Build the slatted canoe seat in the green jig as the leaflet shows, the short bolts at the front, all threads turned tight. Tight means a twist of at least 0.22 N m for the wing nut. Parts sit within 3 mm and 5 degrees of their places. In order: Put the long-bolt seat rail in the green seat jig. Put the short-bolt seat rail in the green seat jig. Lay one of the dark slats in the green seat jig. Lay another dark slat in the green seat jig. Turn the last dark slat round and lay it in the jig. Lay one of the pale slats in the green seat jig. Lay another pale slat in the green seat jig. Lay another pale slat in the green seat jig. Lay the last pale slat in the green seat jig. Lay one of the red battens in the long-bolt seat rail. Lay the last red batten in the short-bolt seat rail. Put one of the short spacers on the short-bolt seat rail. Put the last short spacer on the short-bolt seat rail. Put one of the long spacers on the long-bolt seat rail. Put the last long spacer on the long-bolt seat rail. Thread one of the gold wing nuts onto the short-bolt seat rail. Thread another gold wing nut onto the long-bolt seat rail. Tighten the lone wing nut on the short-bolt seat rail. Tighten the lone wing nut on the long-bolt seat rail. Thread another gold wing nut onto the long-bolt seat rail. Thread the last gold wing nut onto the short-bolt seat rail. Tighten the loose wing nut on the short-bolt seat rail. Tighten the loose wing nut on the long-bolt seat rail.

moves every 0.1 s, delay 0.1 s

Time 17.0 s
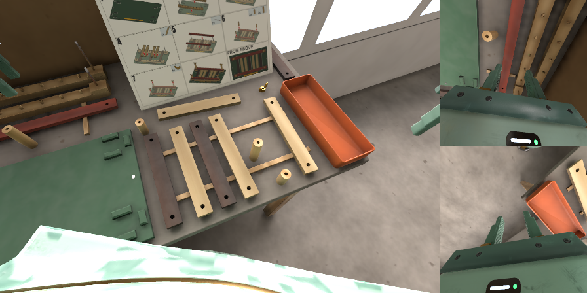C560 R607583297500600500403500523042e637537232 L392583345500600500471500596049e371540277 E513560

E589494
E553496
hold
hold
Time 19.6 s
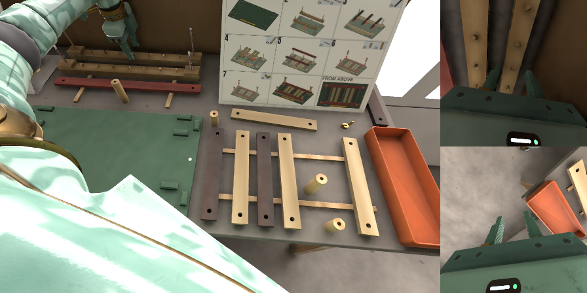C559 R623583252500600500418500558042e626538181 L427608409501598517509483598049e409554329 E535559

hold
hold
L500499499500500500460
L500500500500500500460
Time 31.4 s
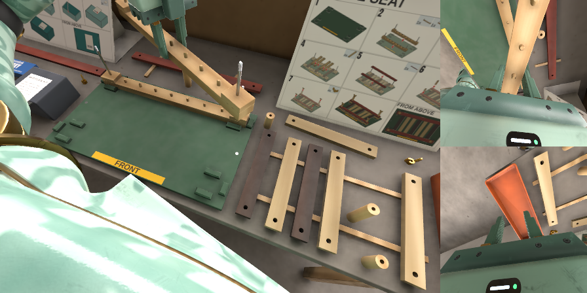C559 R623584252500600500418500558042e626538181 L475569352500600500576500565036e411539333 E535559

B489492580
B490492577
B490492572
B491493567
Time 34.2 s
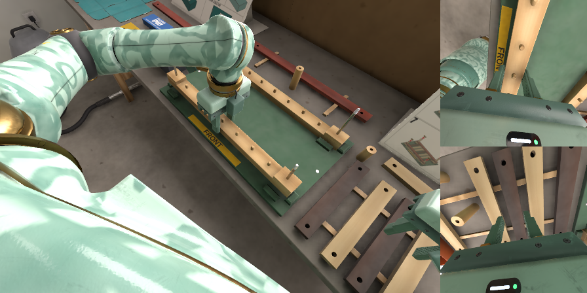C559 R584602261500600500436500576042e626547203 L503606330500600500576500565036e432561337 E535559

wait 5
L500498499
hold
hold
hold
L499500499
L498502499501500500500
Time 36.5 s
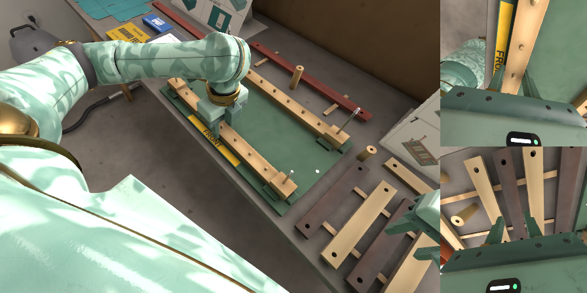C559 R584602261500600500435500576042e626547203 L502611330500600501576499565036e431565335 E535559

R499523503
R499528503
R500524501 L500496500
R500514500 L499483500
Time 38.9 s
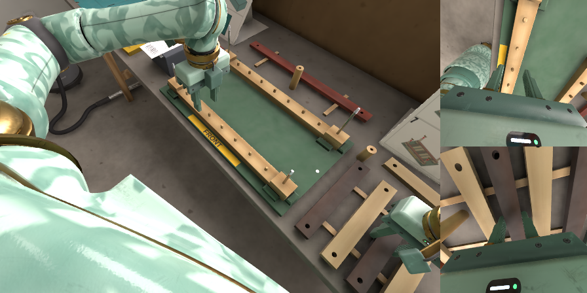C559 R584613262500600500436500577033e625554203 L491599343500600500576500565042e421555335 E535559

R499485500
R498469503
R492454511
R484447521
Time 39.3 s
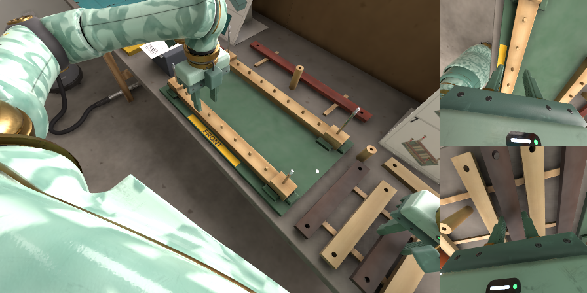C559 R584605263500600500436500577033e626550204 L491598343500600500576500565042e421555335 E535559

R477449532
R473454539e488471553
R470460543e481474555
R467464545e476473553
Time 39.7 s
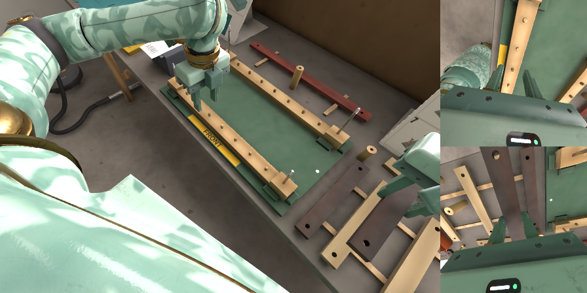C559 R574585277500600499436500577033e623537222 L491599343500600500576500565042e421555335 E535559

R465469548e471476552
R465474550e466482550
R464482552
R464492551
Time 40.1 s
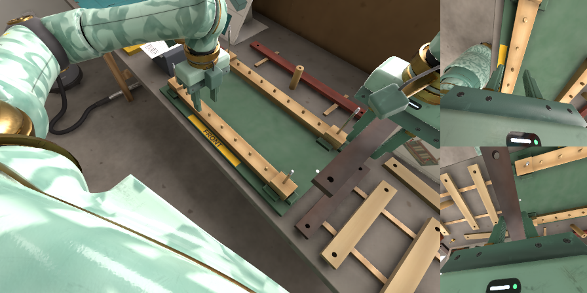C559 R559572298500600499436501577033e611527244 L491599342500600500576500565042e421555335 E535559

R469517543
R477541533e473534525
R487557520e484547513
R495561510e492548504
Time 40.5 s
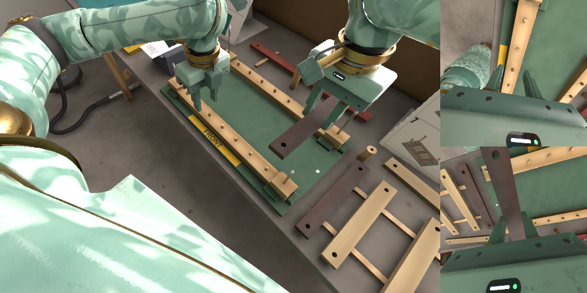C559 R548582314500600499436501577033e596531260 L491599343500600500576500565042e421555335 E535559

R498551503
R500538500
R501523499
R501512499
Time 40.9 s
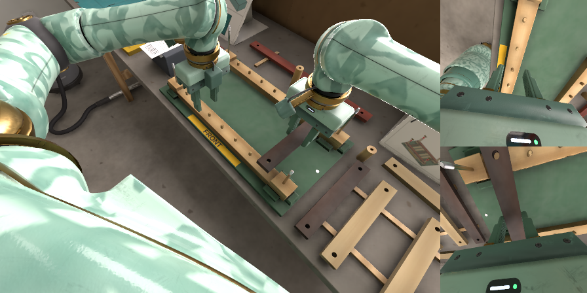C559 R547601316500600500436500577033e593546261 L491598342500600500576500565042e421555335 E535559

R501504499
R500502499
hold
hold
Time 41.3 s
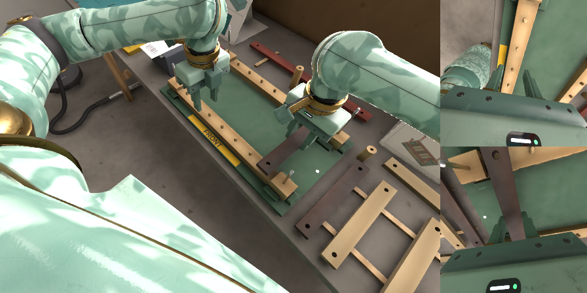C559 R547603316500600500436500577033e593548260 L491599343500600500576500565042e421555335 E535559

hold
R500500500
R501502500
R501505500
R501506499
R500505499
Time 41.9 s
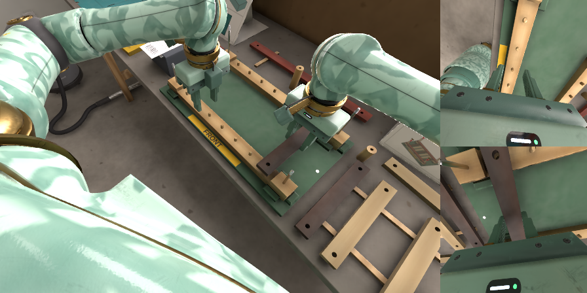C559 R547604316500600500436500577033e593549260 L491599343500600500576500565042e421555335 E535559

R500505500
R500505500
R500505499
R500505499
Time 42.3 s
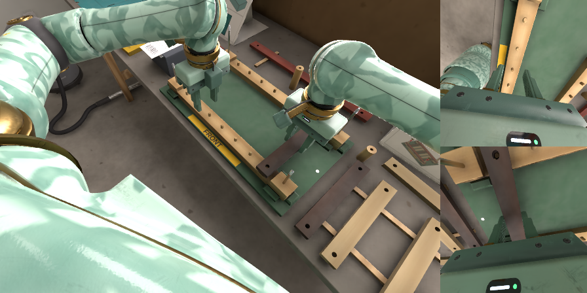C559 R547607316501600500436500577033e592551260 L491599343500600500576500565042e421555335 E535559

hold
R499502500
hold
hold
R500502499500500500510
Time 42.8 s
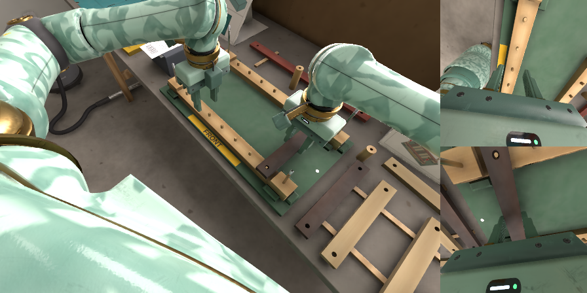C559 R547608316500600500436500577033e592551260 L491599343500600500576500565042e421555335 E535559

R500501499500500500509
R500500500
R499496500 L502499498500499500500
R500484499 L511499491500493500500
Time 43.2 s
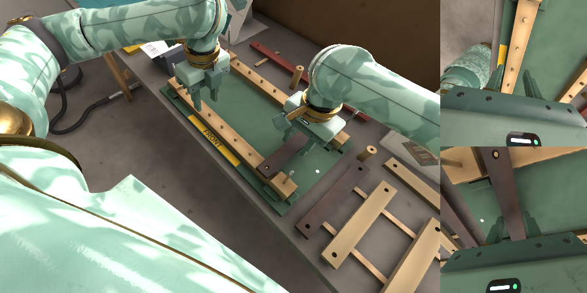C559 R547608316500600500436500577042e592551260 L491599342500600500576500565042e421555335 E535559

R503470498 L522500482500486500500
R514456492 L535500472501478500500e536504510
R525449485 L545500465501473500500e548503511
R538451478e532469476 L550500461500470500500e556500510
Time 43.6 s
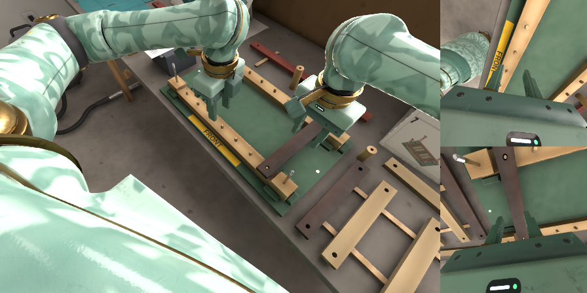C559 R551594314500600500436500577042e596544259 L503599334500600500558500581042e430556338 E535559

R547458473e535475468 L551500461500469500500e559496507
R552467469e536481461 L550500461500468500500e560494503
R555472468e534484457 L550499460500468499500e560492498
R556476467e530487455 L550500460500469499500e560492493
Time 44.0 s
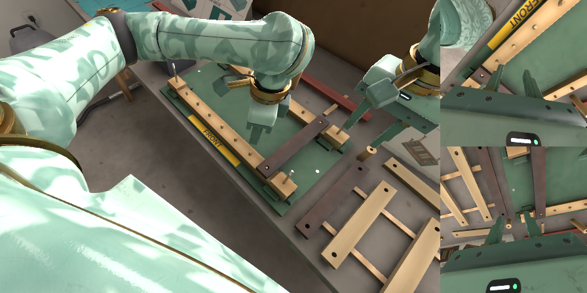C559 R570578303500600501436499577042e610533246 L524599318499600500517500599042e454554341 E535559

R557476467e526488453 L551500461500469499500e560491487
R557476467e522489453 L551500461500468499500e559491482
R556477467e518490455 L550500460500468499500e556491477
R555478467e514492457 L549501461500469499500e553492473
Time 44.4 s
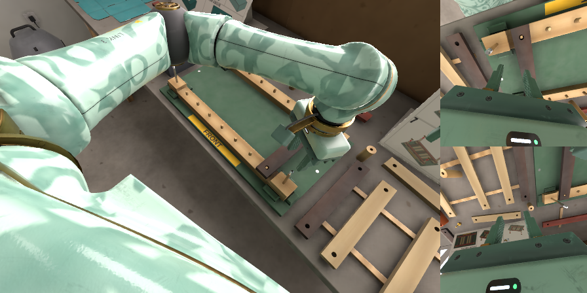C559 R594568290500600501436499577042e621528227 L546600302499600501472499596042e480550336 E535559

R554478469e510493461 L547500463500471499500e548492470
R544482475 L537500470500477499500
R531487482 L526500479500484499500
R515493491 L513500490499491498500
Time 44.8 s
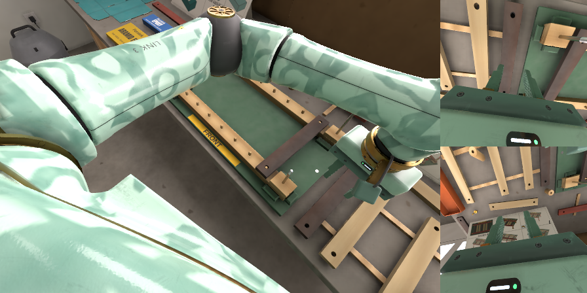C559 R614560279499600501436499577042e626525211 L563600288499600501439498579042e500546325 E535559

R505497497
hold
L500499500
hold
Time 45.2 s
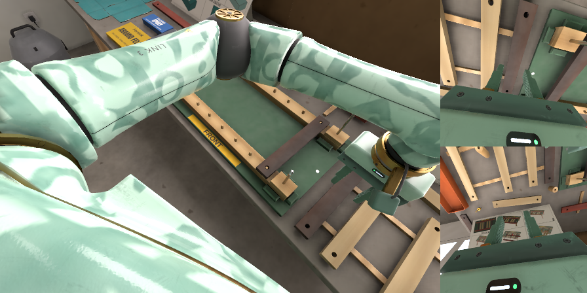C559 R617559277499600500436500577042e626524208 L565600287500600500435500576042e503546322 E535559

hold
hold
L499513500
L499526500
L499531500
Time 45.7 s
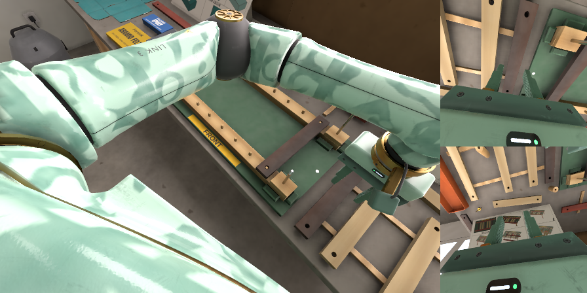C559 R617559277500600500436500577042e626524208 L566602287500600500435500576042e503547322 E535559

L499526500
L499516499
hold
hold
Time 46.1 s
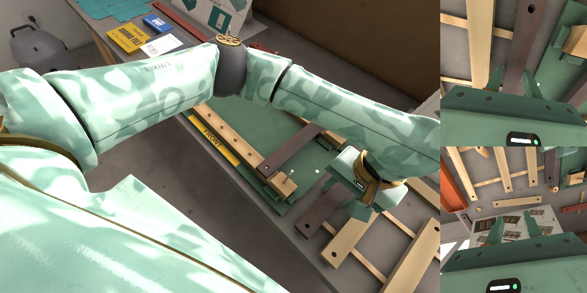C559 R617559277500600500436500577042e626524208 L565613287500600500435500576042e502554321 E535559

L500499500500500500460
L500500500500500500460
L500500500500500500465
hold
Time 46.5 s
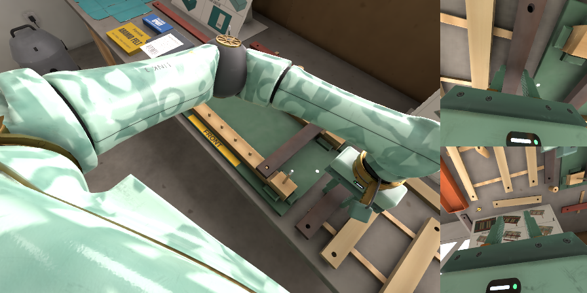C559 R617559277500600500436500577042e626524208 L565613287500600500435500576033e502555321 E535559

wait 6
R510508492 L499485500
R523517483 L498469501
R536525473 L494453505e497470511
R543530468 L486445512e490464516
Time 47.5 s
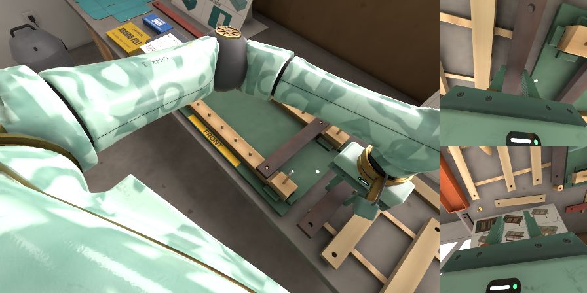C559 R621562273500600500436500577042e627527204 L565607287501600500435501576033e502550322 E535559

R546533466 L473448522e478464523
R547534466 L463456530e465468528
R547534465 L456468537500500501500e455477529
R548534465 L452478540e449485527
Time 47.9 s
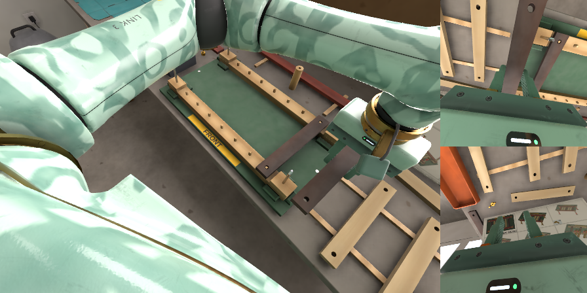C559 R640576260499600500436499577042e627536191 L555586295501600500435501576033e493537331 E535559

R548534465 L451487543e445493524
R548534466 L451493546e442499520
R548534466 L454499549e441505515
R545532468 L456505551e444509509
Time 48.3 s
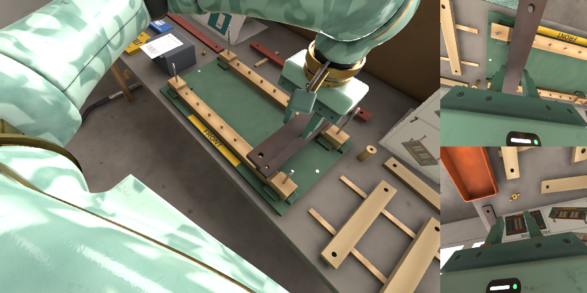C559 R660590245499600500436500577042e626541182 L535580312501600500435501576033e470533341 E535559

R536526474 L459510552e449513504
R525518482 L462513554e453515501
R513509491 L464517555500500501500e459516498
L466519555e465517496
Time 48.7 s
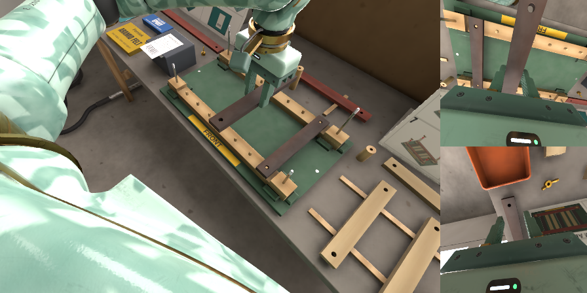C559 R676602234499600500436500577042e626545182 L518583334501600500435500576033e448538344 E535559

L468521555
L470523555
L472524555
L474524552
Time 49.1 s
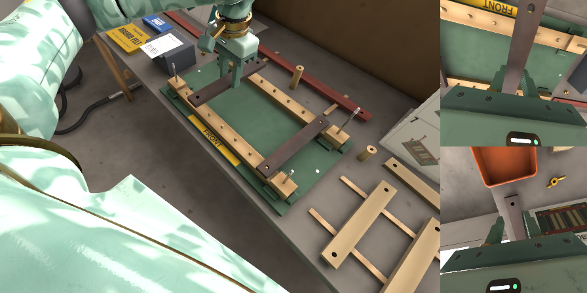C559 R677602233500600500436500577042e626545182 L505592357500600500435500576033e435545342 E535559

R500500500 L479520541
L485515529
L493510515
L498507505
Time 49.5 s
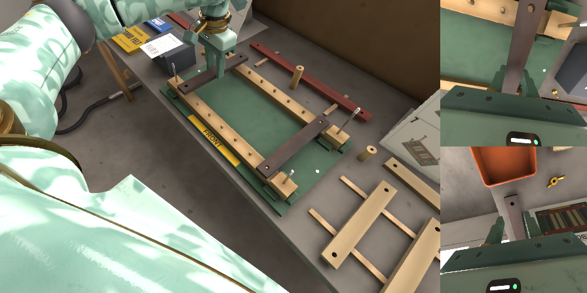C559 R677602233500600500436500577042e626545182 L496600375500600500435500576033e433549340 E535559

L500504500
hold
hold
hold
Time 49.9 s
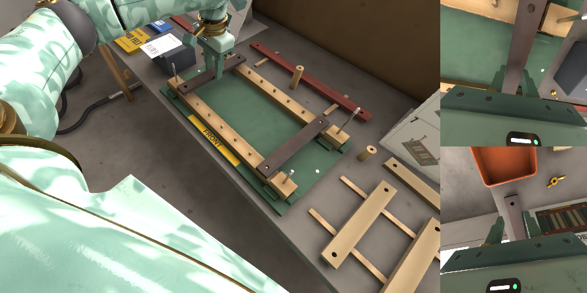C559 R677602233500600500436500577042e626545182 L495602376500600501435499576033e433550340 E535559

hold
L500500500
L500502501499500499500
L500504501
L500504500
L500505500
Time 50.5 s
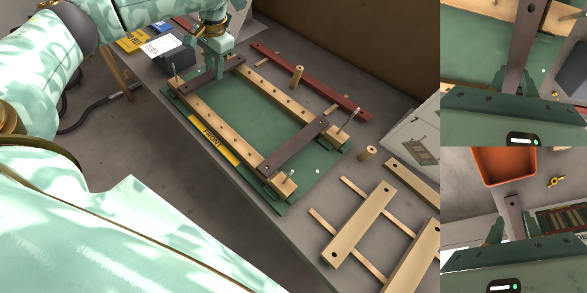C559 R677602233500600500436500577042e626545182 L496603376501600500435501576033e433551340 E535559

L500505500
L499505499
L499505499
L500505499
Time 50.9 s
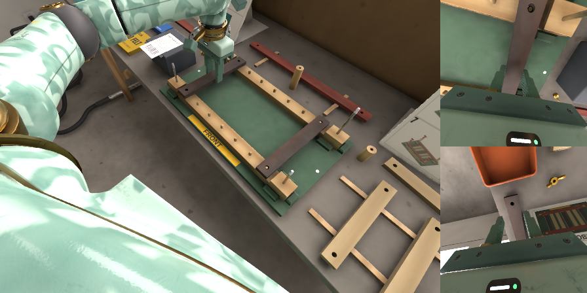C559 R677602233500600500436500577042e626545182 L496606376501600500435500576033e433552340 E535559

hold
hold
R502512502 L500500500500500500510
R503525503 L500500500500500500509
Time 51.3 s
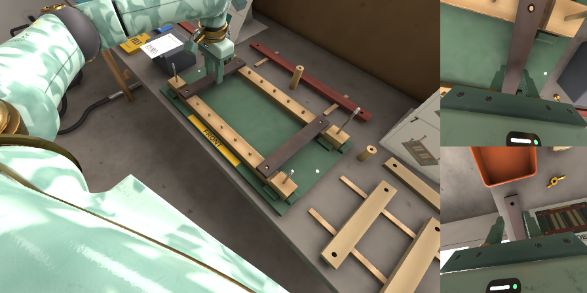C559 R677603233500600500436500577042e626545183 L496607376501600500435500576034e433552340 E535559

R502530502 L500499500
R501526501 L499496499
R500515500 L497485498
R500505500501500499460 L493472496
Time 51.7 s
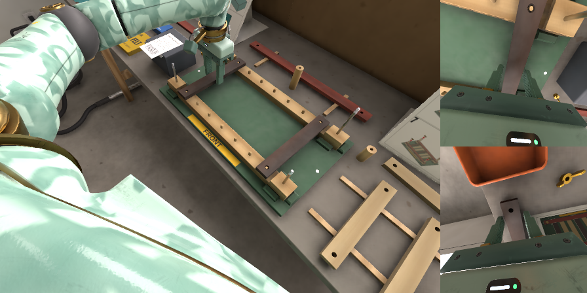C559 R678614234500600499436500577042e625549186 L495606376500600500435500576042e433552340 E535559

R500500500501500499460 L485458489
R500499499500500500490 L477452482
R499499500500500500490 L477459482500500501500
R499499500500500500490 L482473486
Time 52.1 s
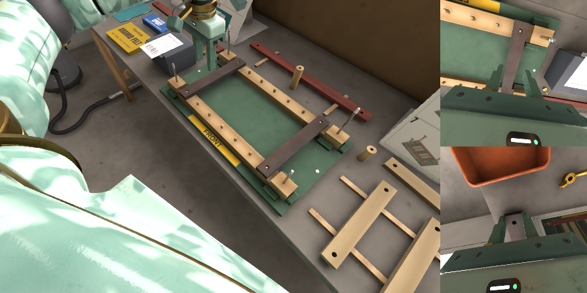C559 R678615234500600500436500577033e625550186 L489588371501600501435500576042e426544339 E535559

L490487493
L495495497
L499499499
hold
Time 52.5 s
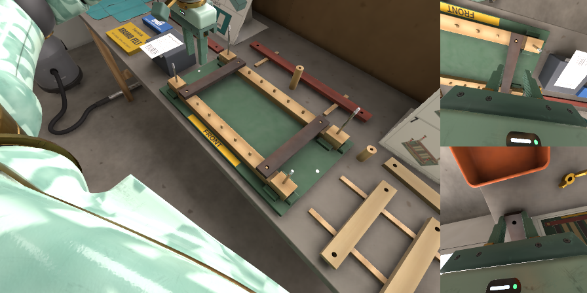C559 R678615234500600500436500577033e625550186 L485583368500600500435500576042e421540338 E535559

hold
hold
R500484499
R498467497
R491451490
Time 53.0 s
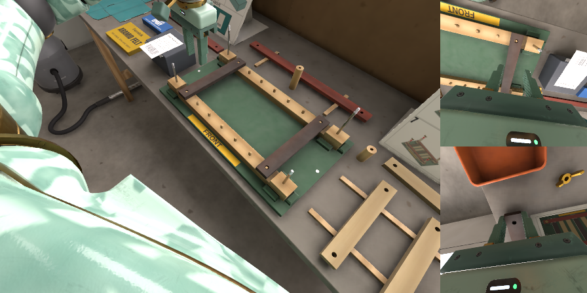C559 R678611234500600500436500577033e625549185 L485584368500600500435500576042e421540338 E535559

R482445482
R470451472
R459463463
R452473458
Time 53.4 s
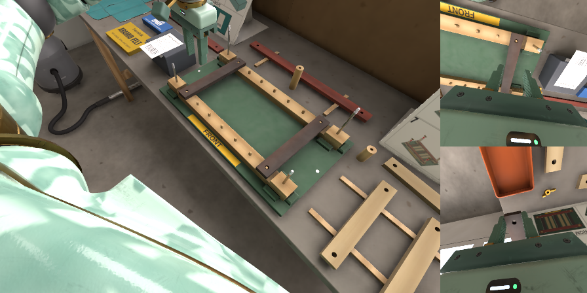C559 R669591225501600500436500577033e624540172 L485584368500600500435500576042e421540338 E535559

R449477460500498501500
R446481473500491501500
R445485489499481501500
R450489509499466501500
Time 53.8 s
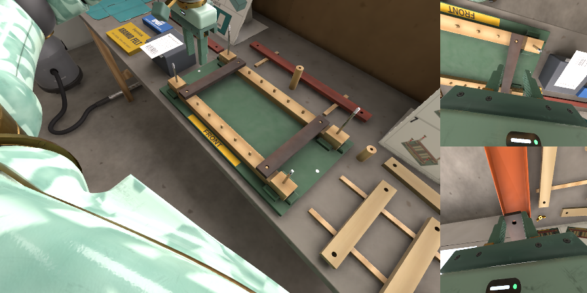C559 R648582212501600501429501571033e613530151 L485583368500600500435500576042e421540338 E535559

R455493524499454501500
R458497536500448501500
R458498542500447501500
R458498544500447500500
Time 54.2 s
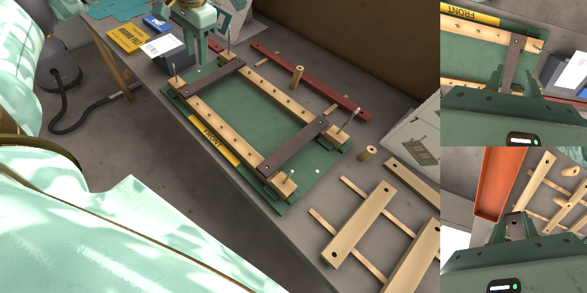C559 R629579223500600500401500513033e613530151 L485584368500600500435500576042e421540338 E535559

R459498545500448500500e524518543
R459497545500448500500e523515549
R458497545501447500500e519514556
R459497544501448500500
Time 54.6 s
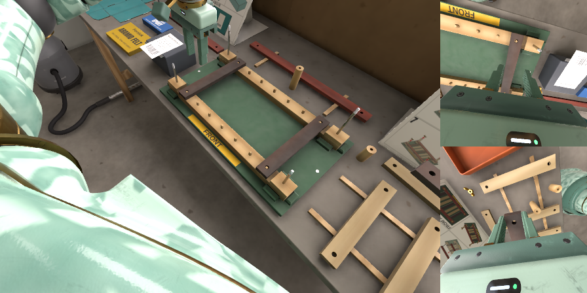C559 R612578242501600500420500440033e623536170 L485583368500600500435500576042e421540338 E535559

R459497544500448501500
R458498544500448500500
R458498545501448500500
R459497545501448501500e493502564
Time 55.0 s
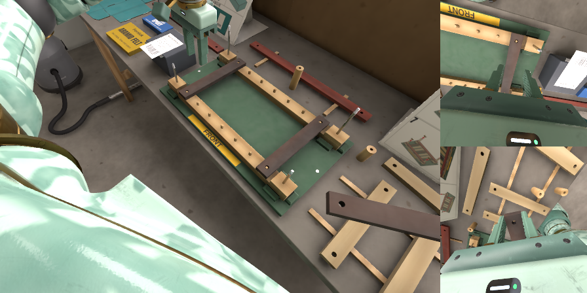C559 R594578261501600499485499401033e627543197 L485584368500600500435500576042e421540338 E535559

R459497544501448501500e488497561
R459497543501449500500e483497559
R461497542501451500500e480498555
R468498534501461501500e481500543
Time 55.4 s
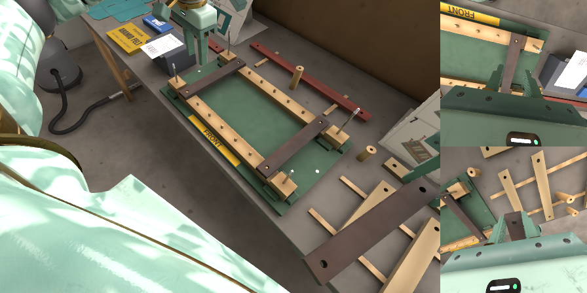C559 R577577279501600500558499418033e622543224 L485584368500600500435500576042e421540338 E535559

R478498524501473501500e485500528
R489499511501486501500e492500513
R497499503
hold
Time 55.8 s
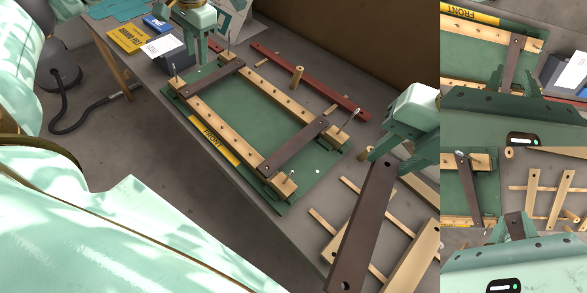C559 R569576288500600500582500443033e616542237 L485584368500600500435500576042e421540338 E535559

R500499499500500500500
hold
R500499499
hold
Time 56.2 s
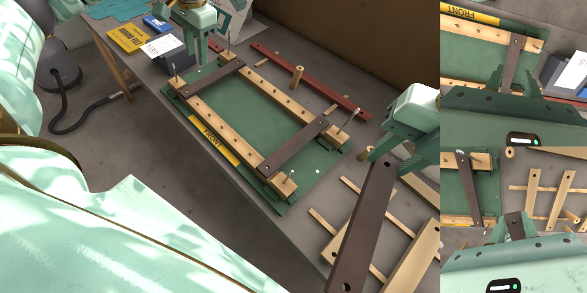C559 R569576288500600501582500443033e616542237 L485584368500600500435500576042e421540338 E535559

B502505498
B505514494
B508525489
R498500502499500500500 B512534486
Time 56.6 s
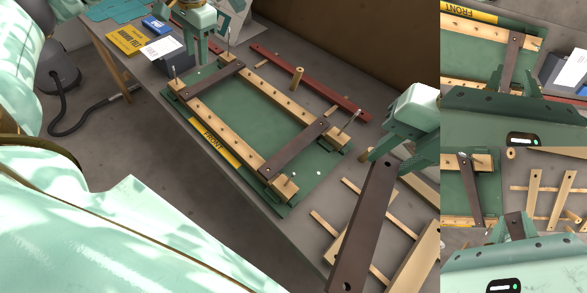C559 R569576288500600501582500443033e616542237 L485584369500600500435499576042e421540337 E535559

B515543482
B518550479
B520556476
B522561474
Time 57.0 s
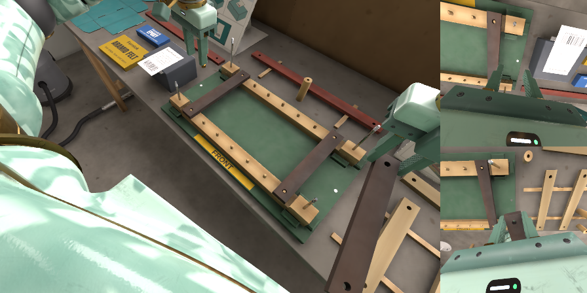C559 R570576288500600500582500443033e618542236 L485584368500600500435500576042e422540335 E535559

B523564472
B524566472
B524565472
B523563473
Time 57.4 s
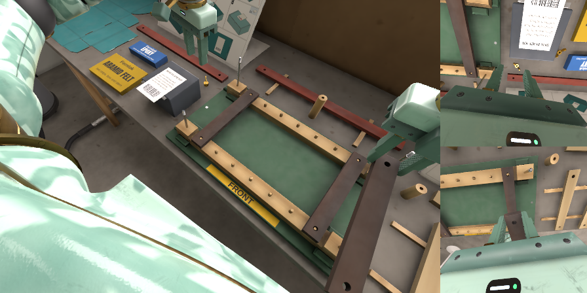C559 R570576288500600500582500443033e618542235 L485584368500600500435500576042e422540334 E535559

B521559475
B519554477
B517547480
B514539484
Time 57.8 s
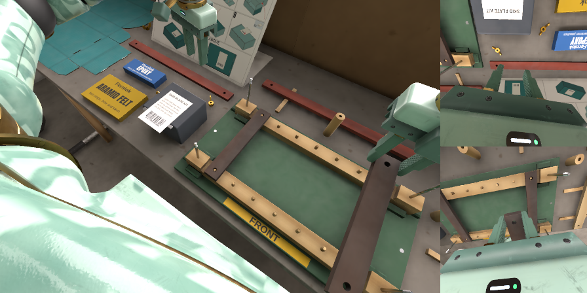C559 R570576288500600500582500443033e618542236 L485584368500600500435500576042e422540335 E535559

B510530488
B507521491
B504510495
hold
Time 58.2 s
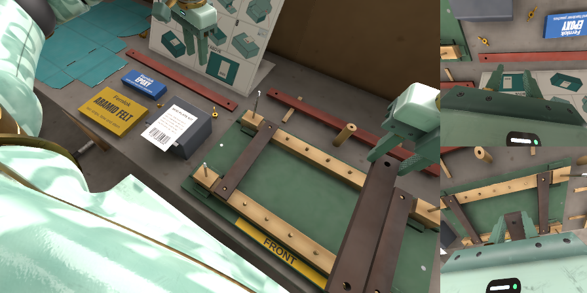C559 R570576288500600500582500443033e617542236 L485584368500600500435500576042e422540337 E535559

hold
hold
hold
hold
